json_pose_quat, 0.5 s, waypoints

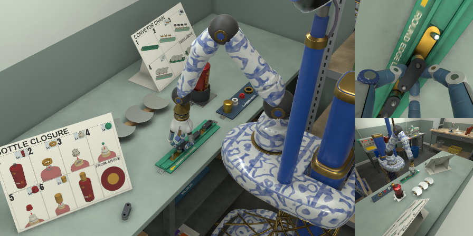R 389 121 32, -1 0 -100, 100 -6 -1, 20, tips 0 -20 146, 13 10 145, -14 10 146. Base. Camera -360 1182 1253, 45 -62 -64, -81 -59 0
{"arm": {"position": [0.389, 0.121, 0.032], "rotation": [0.003, -0.729, -0.684, 0.005], "gripper": 0.020, "thumb": [0.000, -0.020, 0.146], "index": [0.013, 0.010, 0.145], "middle": [-0.014, 0.010, 0.146]}, "base": [0.000, 0.000, 0.000]}

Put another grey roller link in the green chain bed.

{"arm": {"position": [0.388, 0.121, 0.031], "gripper": 0.023, "thumb": [0.000, -0.022, 0.147], "index": [0.015, 0.011, 0.145], "middle": [-0.016, 0.011, 0.146]}}
